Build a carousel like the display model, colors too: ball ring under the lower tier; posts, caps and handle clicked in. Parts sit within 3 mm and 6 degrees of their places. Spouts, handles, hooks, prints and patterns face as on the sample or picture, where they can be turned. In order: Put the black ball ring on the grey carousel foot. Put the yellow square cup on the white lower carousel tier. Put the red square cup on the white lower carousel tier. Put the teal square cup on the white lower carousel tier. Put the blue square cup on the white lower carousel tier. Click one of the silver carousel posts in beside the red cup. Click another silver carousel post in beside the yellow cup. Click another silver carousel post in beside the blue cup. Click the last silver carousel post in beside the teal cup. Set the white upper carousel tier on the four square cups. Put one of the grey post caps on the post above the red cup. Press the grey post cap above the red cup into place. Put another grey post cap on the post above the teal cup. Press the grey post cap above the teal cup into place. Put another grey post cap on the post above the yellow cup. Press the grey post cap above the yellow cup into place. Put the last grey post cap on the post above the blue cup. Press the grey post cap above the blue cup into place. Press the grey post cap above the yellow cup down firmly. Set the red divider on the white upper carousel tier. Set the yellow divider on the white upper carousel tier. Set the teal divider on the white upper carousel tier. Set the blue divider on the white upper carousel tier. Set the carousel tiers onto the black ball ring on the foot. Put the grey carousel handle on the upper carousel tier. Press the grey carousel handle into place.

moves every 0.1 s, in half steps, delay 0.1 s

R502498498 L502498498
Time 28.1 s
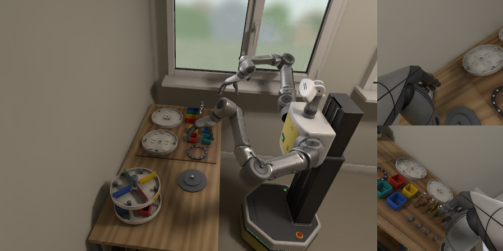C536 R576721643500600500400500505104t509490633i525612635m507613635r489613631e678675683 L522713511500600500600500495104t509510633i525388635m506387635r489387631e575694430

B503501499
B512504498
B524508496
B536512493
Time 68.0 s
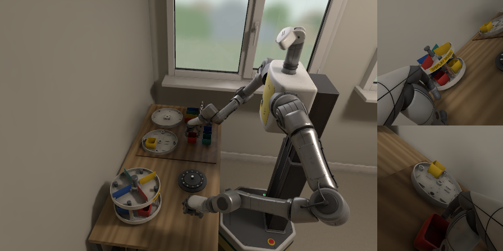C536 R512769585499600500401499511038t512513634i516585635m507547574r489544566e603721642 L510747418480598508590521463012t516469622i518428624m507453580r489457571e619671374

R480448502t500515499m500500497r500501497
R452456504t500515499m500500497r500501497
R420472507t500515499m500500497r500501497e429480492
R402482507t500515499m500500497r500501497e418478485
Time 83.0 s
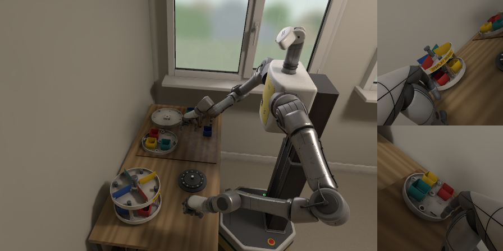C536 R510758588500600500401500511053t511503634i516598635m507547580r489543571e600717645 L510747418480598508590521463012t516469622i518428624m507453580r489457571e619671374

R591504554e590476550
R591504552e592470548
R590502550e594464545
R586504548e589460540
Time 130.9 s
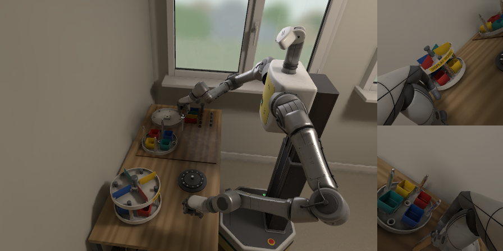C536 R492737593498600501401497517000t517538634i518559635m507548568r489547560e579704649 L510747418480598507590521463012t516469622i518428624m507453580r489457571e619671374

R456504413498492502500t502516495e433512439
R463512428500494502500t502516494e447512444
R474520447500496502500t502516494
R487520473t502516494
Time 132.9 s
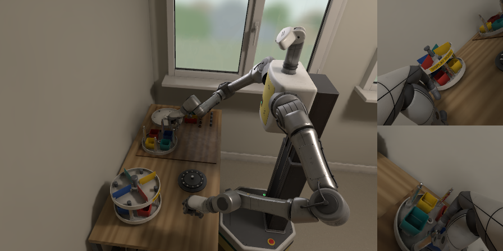C536 R481748574496600500401496511000t517538634i519559635m507548568r489547560e570710635 L510747418480598508590521463012t516469622i518428624m507453580r489457571e619671374

R502520502t504530486i504470484m500500501
R504530504t505534484i506468482
R506542503t505534484i507467482
R504548504t504533484i507466481
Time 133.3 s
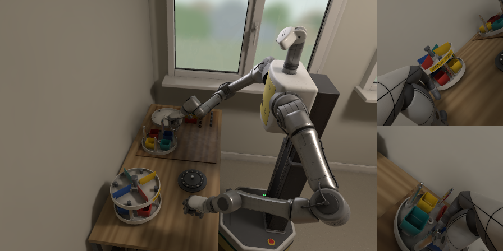C536 R481750574495600500401495511000t517539634i518559635m507548568r489547560e571711635 L511746418480598508590521463012t516469622i518428624m507453580r489457571e619671374

R506554503t504534484m500500499
R506554503t504534484i507467482
Rt504534484
R506554503499500494500t504534484
Rt504534484
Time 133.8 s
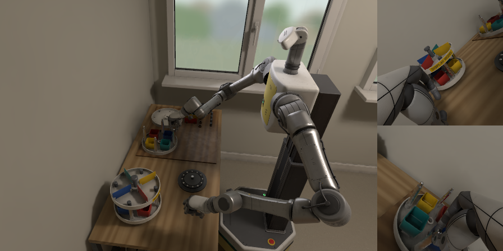C536 R481750574494600500401494511000t517539633i518558635m507548568r489547560e571711635 L511747418480598508590521463012t516469622i518428624m507453580r489457571e618671374

R506550503t503526489i505475487
R504528504t501509497i502491497e500498500
R504504504t500499500i500500501
R504498504i500501500
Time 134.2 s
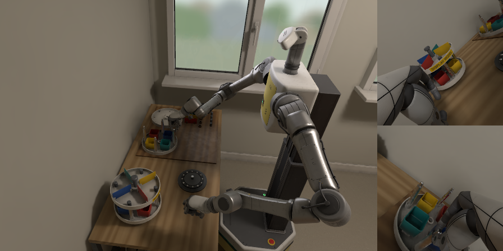C536 R481750574495600500401495511000t517538633i518559635m507548568r489547560e570710635 L511747418480598508590521463012t516469622i518428624m507453580r489457571e619671374

R504498502t500499500
R506496501i500501499
R506494501t500498500i500502500
R504484502t499494500i499508500m500499503r500499503
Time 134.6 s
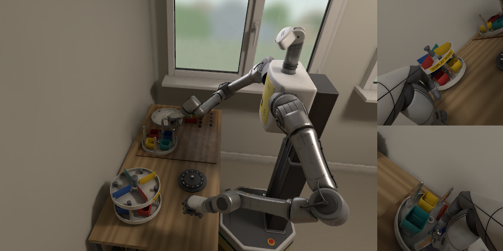C536 R482750574496600500401496511003t516536634i518562635m507548567r489547560e570710635 L510747418481598508590521463012t516469622i518428624m507453580r489457571e619671374

R501474508t498491500i498513499m500499504r500499505
R492472535t498489500i498515499m500499508r500499506
R484478566t498489500i499513500m500500506r500499506
R480484589500500498500t498489500i500510501r500499505
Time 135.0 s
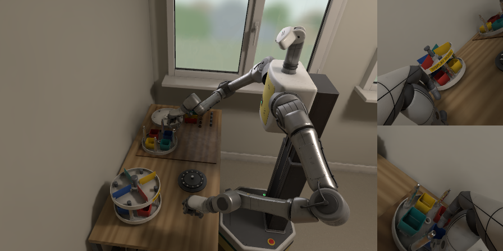C536 R481745578496600500401496511019t515526634i516576634m507547574r489546566e571706640 L510747418480598508590521463012t516469622i518428624m507453580r489457571e619671374

R477486599t498490500i500509501m500500502r500498504e514460553
R478488603t499494500m500500504e514458553
R478492603i500503500m500500504
R477512599500500498500r500500501
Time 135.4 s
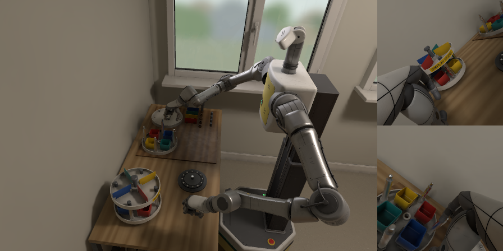C536 R476743597497600500401497511035t513516634i516586635m507547577r489544571e574700649 L510747418480598508590521463012t516469622i518428624m507453580r489457571e619671374

R477534595
R479544595
R479546593
R481546593500502500500
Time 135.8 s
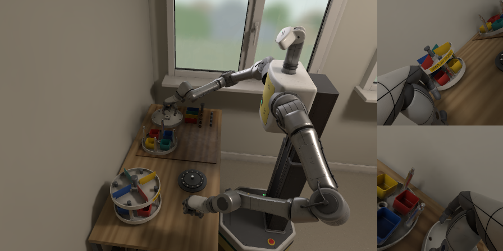C536 R470750620499600500401499510036t513515634i516586635m507547580r489544571e578696655 L510747418480598508590521463012t516469622i518428624m507453580r489457571e619671374

R481548593e498490504
R481548593
R480546589500500500500
R482542575
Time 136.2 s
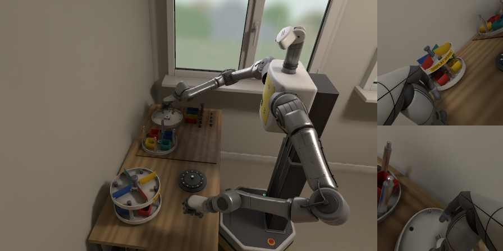C536 R466760640500600499401500511036t513515634i516586635m507547580r489544571e576693655 L510747418480598508590521463012t516469622i518428624m507453580r489457571e619671374

R486538556
R495532529
R499520510
R502508500
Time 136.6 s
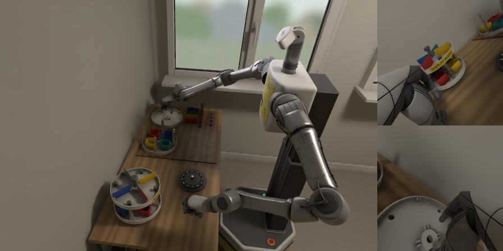C536 R463768650500600499401500511036t513515634i516586635m507547580r489544571e574694653 L510747418480598508590521463012t516469622i518428624m507453580r489457571e619671374

hold
hold
hold
R502510500t500503500i500496500
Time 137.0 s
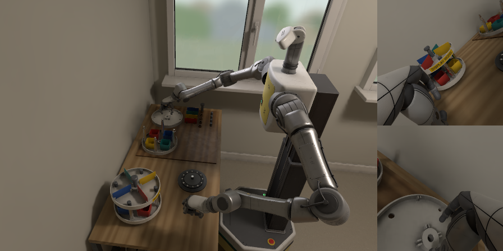C536 R463768650500600500401500511036t513515634i516586635m507547580r489544571e574695653 L510747418480598508590521463012t516469622i518428624m507453580r489457571e619671374

R502520500t500504500i500495500
R502528500i500495500
R502530500t500503500i500495500
R502526500i500495500
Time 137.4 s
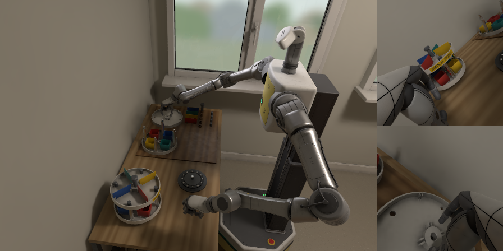C536 R463772650500600500401500511031t513518634i516582635m507547580r489544571e573696651 L510747418480598508590521463012t516469622i518428624m507453580r489457571e619671374

R502518502t500502500i500495500
Rt500503500i500495500
Rt500499500i500495500
Ri500495500
